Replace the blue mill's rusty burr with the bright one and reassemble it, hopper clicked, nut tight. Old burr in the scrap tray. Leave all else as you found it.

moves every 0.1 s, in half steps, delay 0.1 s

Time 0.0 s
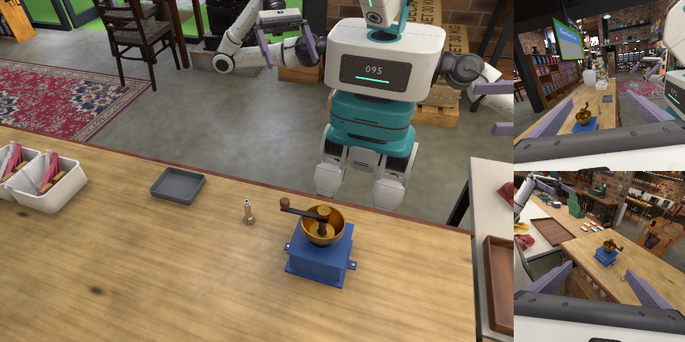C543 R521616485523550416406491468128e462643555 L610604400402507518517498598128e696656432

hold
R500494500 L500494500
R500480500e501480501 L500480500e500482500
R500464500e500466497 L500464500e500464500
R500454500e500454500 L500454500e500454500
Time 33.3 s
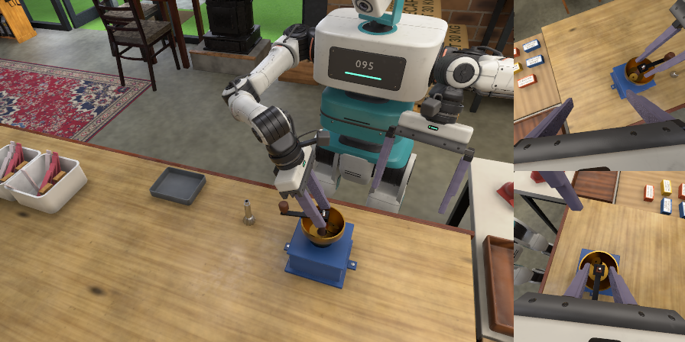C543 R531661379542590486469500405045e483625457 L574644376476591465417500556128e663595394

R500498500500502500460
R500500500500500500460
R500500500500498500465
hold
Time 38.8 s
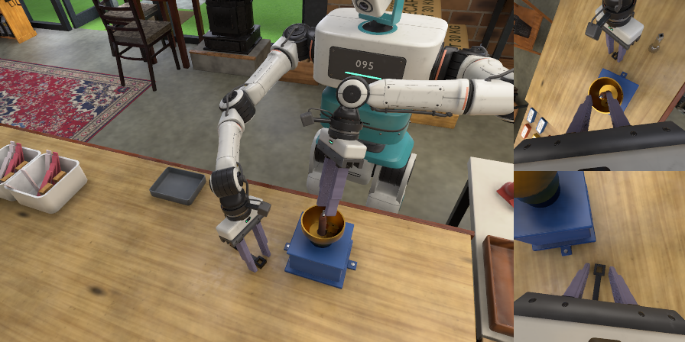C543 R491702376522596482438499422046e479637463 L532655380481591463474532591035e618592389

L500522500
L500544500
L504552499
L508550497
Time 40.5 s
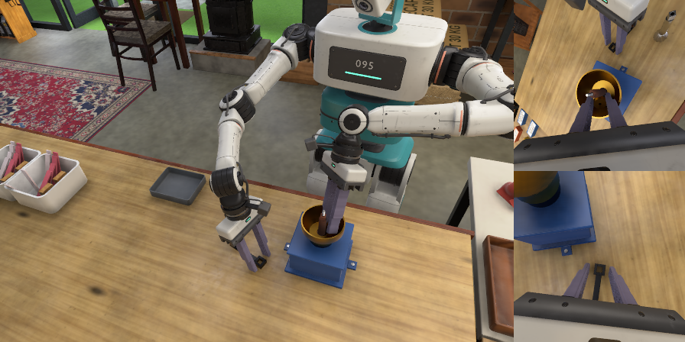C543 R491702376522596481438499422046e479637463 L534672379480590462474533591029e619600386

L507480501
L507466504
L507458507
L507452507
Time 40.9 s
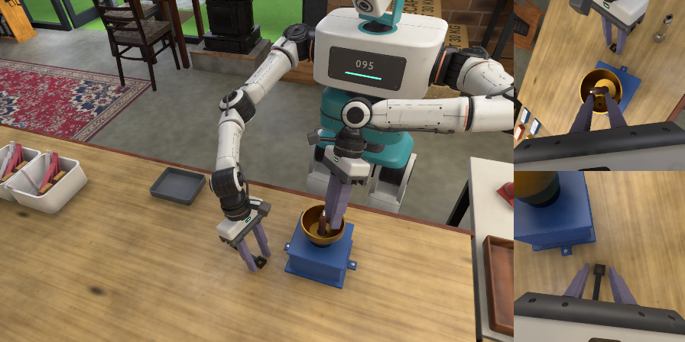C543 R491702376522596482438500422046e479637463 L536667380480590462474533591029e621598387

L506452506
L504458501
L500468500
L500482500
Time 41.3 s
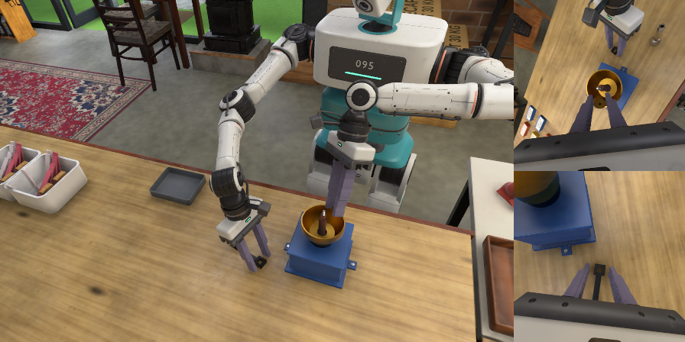C543 R491702376522596482438500422046e479637463 L537657380481590462474533591029e623593388

hold
hold
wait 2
L523500508498524482500
L547502515497550460500
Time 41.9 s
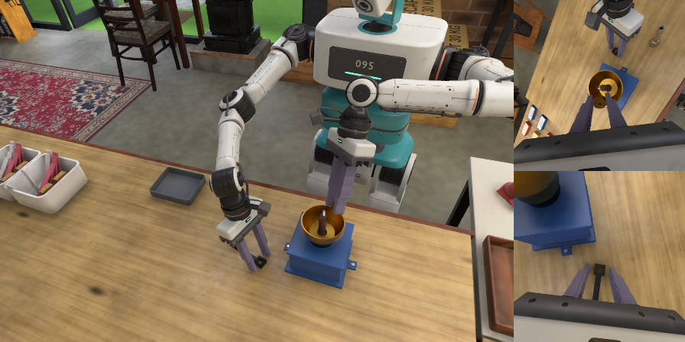C543 R491702376522596482438500422046e479637463 L537656380481590462474533591029e623592388

L565502519500568449500
L575502524504578442500e511482506
L579504525508582441500
L577508525512582442500
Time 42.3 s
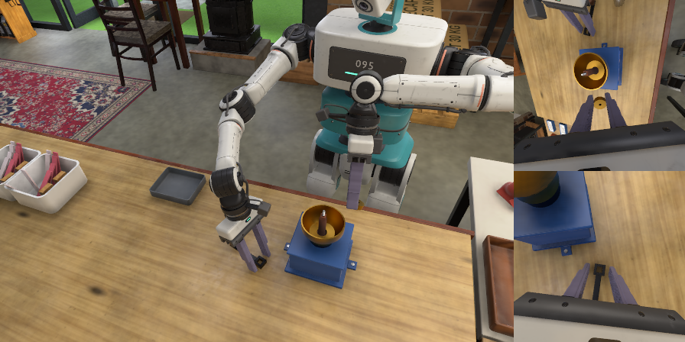C543 R491702376522596482438500422046e479637463 L550656385497594467531532590028e625590389

L569524524515574450500
L560544519515558462500
L541570512508534477500
L524590507
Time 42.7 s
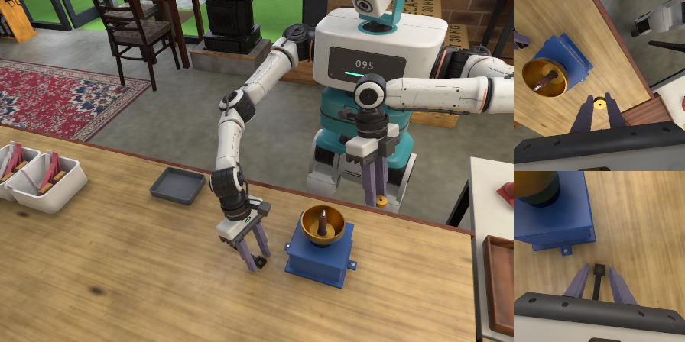C543 R491702376522596482438500422046e479637463 L565661390515595474580504560028e627591388

L510600504
L501602501e486542492
L497598500e484542493
L497588500
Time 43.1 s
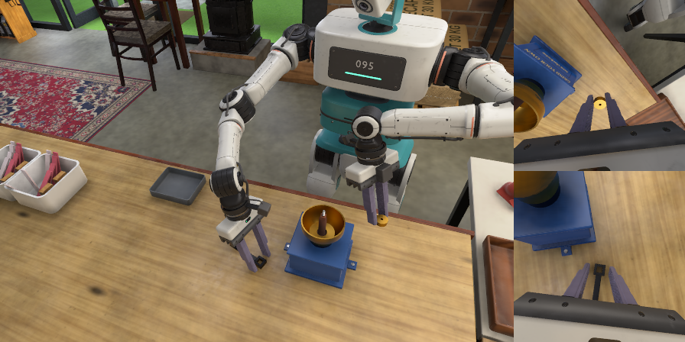C543 R491702376522596482438499422046e479638463 L568683391518595474583500556028e625601385

L500570500
L500548500
L499532501
L501522501500500500518
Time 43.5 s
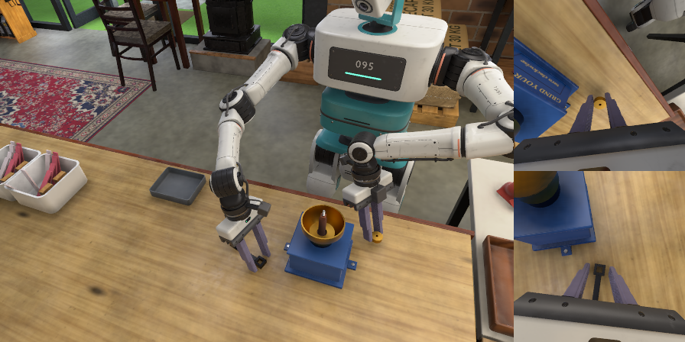C543 R491702376522596482438499422046e479638463 L568699391518595474583500556028e623609384

L500512500
hold
hold
L500500500
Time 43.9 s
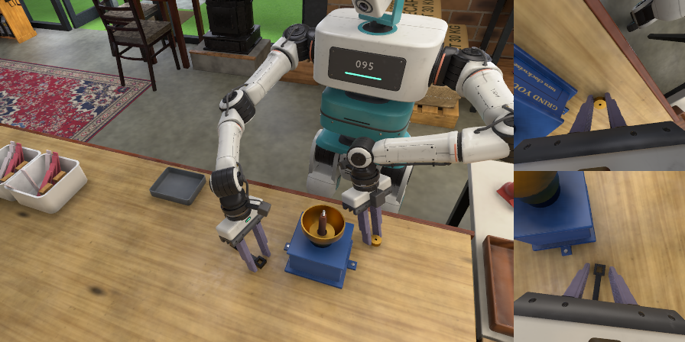C543 R491702376522596482438499422046e479638463 L568702391518595474583500556028e622611384

hold
hold
hold
L500478500
L500454500501498501540
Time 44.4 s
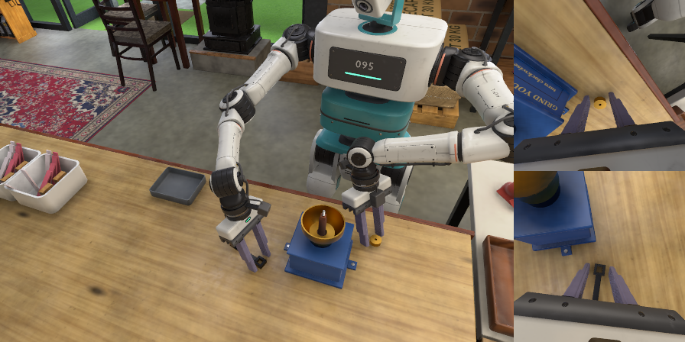C543 R491702376522596482438500422046e479638463 L568701391518595474583500556046e622611384

L499428499497486509540
L497412500494472517540
L497402500493452530540
L494400500493436538540e557454508
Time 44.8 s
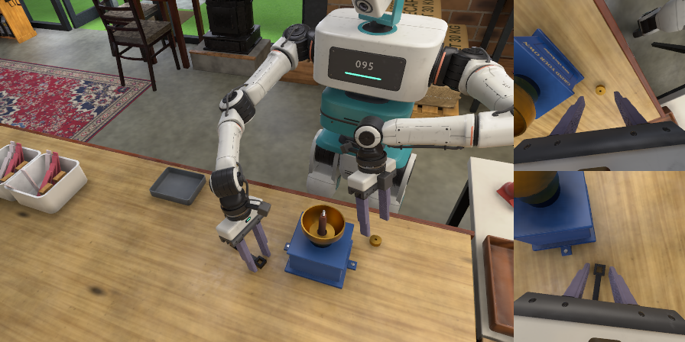C543 R491702376523596482438500422046e479638463 L567684391512596474573510568082e627604385

L489400497497430542538
L477402494499430544500
L460410489502430544500
L440422483507428544500
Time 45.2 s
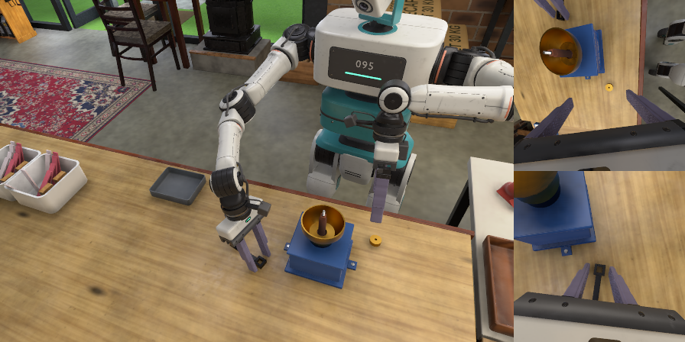C543 R491702376522596482438500422046e479638463 L564662390494596473523528593128e639596387

L419444476510430544500
L406464472513430544500e466492500
L402484471516432544500
L406498472517440539500
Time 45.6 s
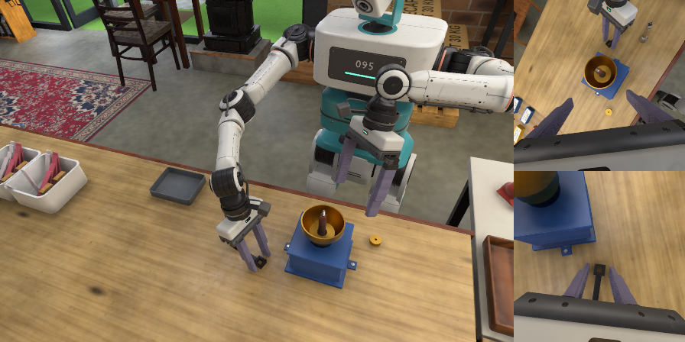C543 R491702376522596482438500422046e479638463 L546651385477594474463517591128e636593387

L429518478513458530500
L452532483506476517500
L472544489501490507500
L486550492500498503500
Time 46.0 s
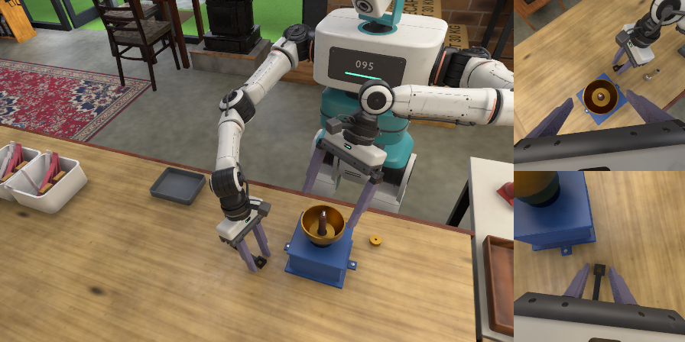C543 R491702376522596482438499422046e479638463 L532656380468591473437500578128e628597386

L491552494
L491550494
L494546494
L496538496500500500460
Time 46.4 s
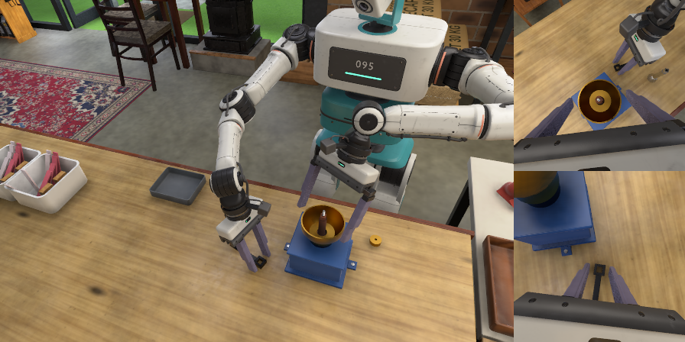C543 R491702376522596482438499422046e479638463 L530667379467591474437500578128e626602385

L497520497500500500460
L499506499500500500460
hold
L501500501500500500460
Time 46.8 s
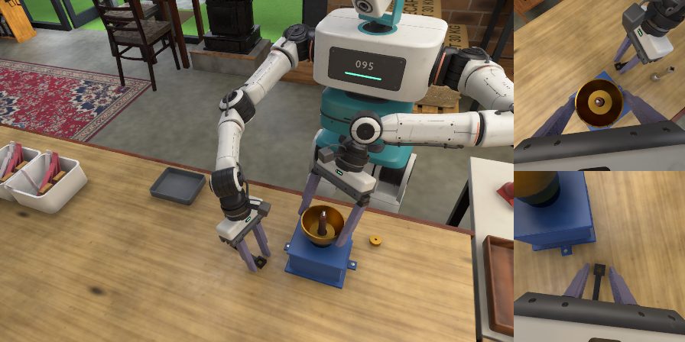C543 R491702376522596482438499422046e479638463 L529671378467591473437500578103e625605385

L500500503500500500490
L500500503500500500490
L500500503500500500490
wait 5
L500486500
R499496501 L500472500
R499478501 L500454500e501474504
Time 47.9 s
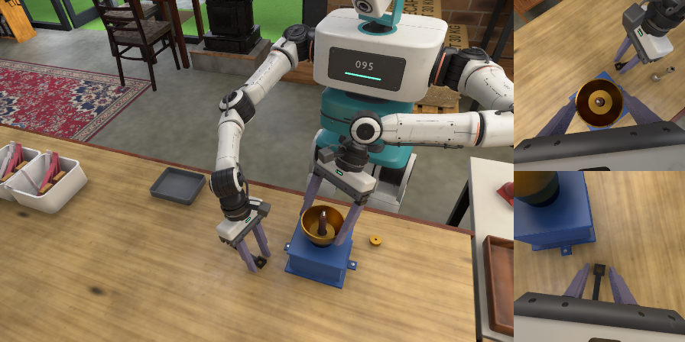C543 R491702376523596482438500422046e479638463 L529670378467591474437500578102e625605385

R499456501 L501448501e503468506
R497432500500506500500 L500434500
R499416501499514499500 L499414499
R501404499497522497500 L504402499
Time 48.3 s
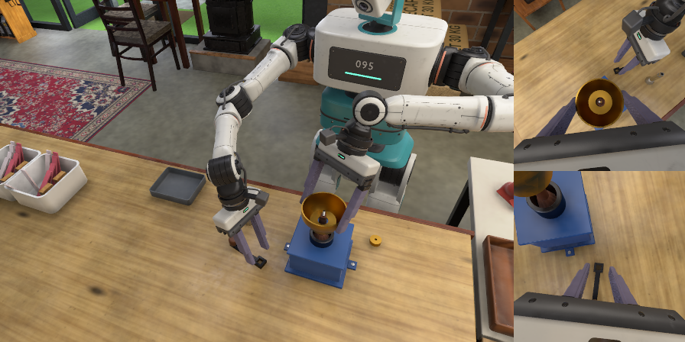C543 R490690376522596480435499424046e477634464 L529657378467591473437500578102e626598386

R500402497496530496500 L516406498500498500500
R503400494494532497500 L549442487500490500500
R507402496494532497500 L583480478500480500500
R524406498494534497500 L603502475500476500500
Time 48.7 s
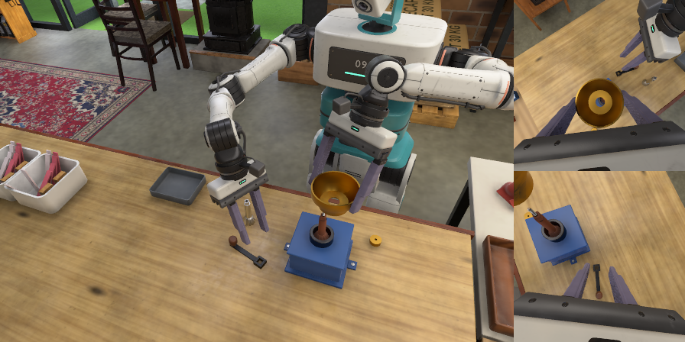C543 R491669375519594472420498440046e472626466 L536641376469591472433500574102e630591388

R541416501493534496500 L606510475500476500500
R562434505493534496500 L605512477500476500500e586510512
R578454507496534496500 L603510475501476499500e584508518
R589474509496532496500 L603510475501476499500
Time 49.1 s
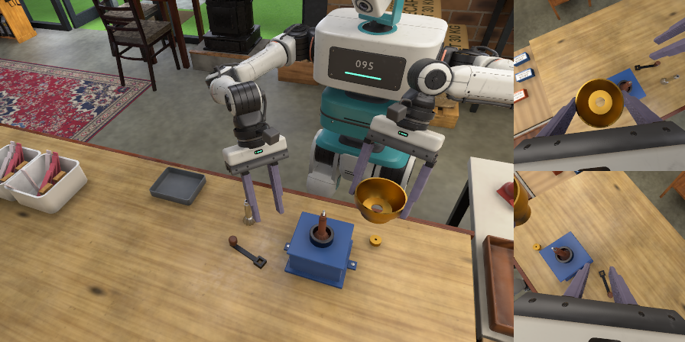C543 R501652376512592463407498463046e471620467 L559643371473590466420499561102e649594389

R592490512494532497500 L603512475501476499500
R593498514494534497500 L599510477499476499500
R589502512496532496500 L593508480499478499500
R571516508496524496500 L572506484501482499500
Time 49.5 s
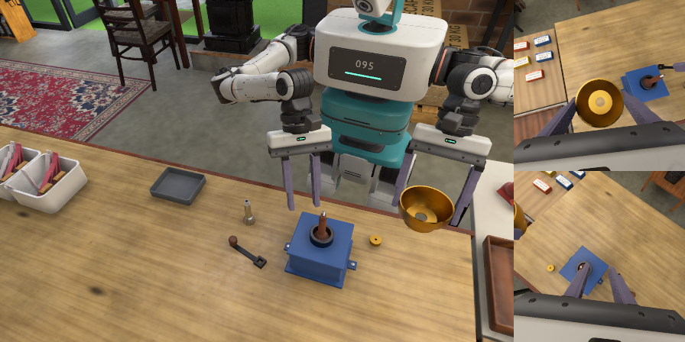C543 R522650378504590457401499487046e475619462 L582645366480590462411499545102e667598394

R548534503497514497500 L548502488501488499500
R524546498499506499500 L523500494
R507552499e501534501
R501554496e500538506 Le499494501
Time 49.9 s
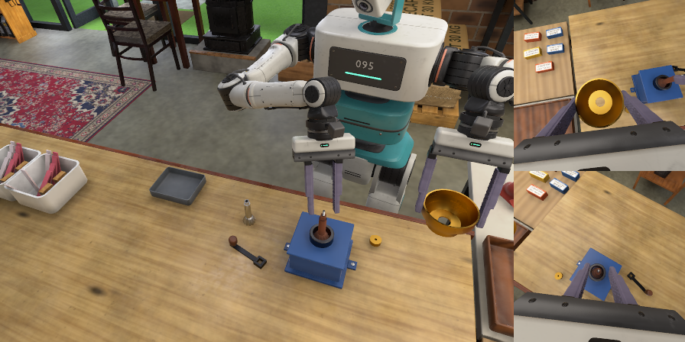C543 R531657379501589455400500497046e480622459 L591646364483591461408500539102e675602398

R499554496
R500546497
R500538497
R500520497
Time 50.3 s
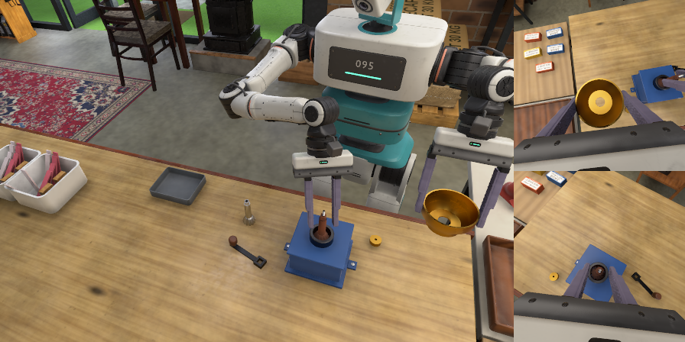C543 R531668378501589455400500497046e480629460 L591646364483591461408500539102e675601398

L500500500
R499500501
R499500501500500500460
R500500500500500500460
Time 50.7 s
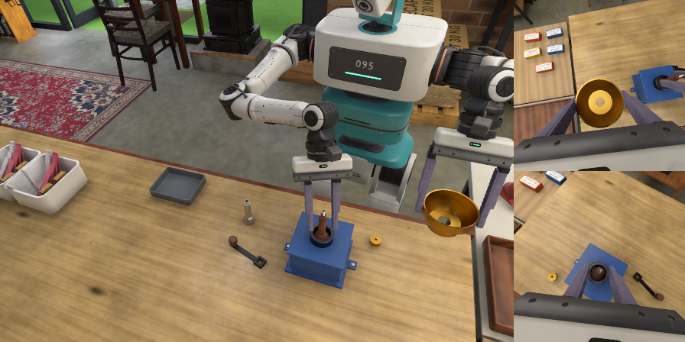C543 R531670378501589455400500497046e480630460 L591646364483591461408500539102e675601398

R500498500500500500460
R500498500500500500460
R500500500500500500479
R500500500
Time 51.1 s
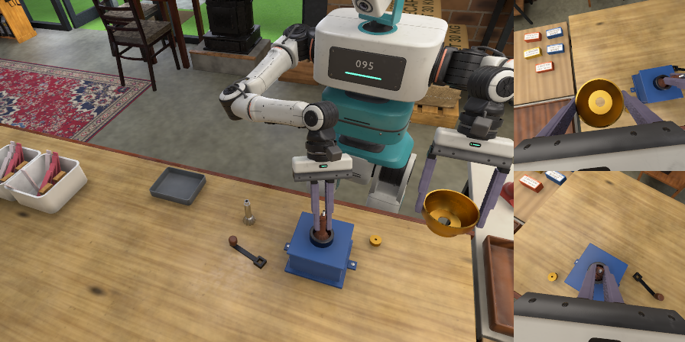C543 R531670378501589455400500497016e480630460 L591646364483591461408500539102e675601398

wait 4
R500478500
R500454500
R500432500
R500420500
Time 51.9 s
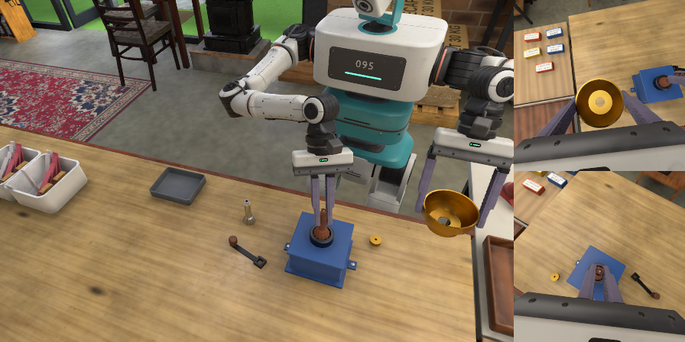C543 R531664378501590455400500497016e480628460 L591646364483591461408500539102e675601398

R500414500
R499416501
R487426507500502500500
R473440516500506500500
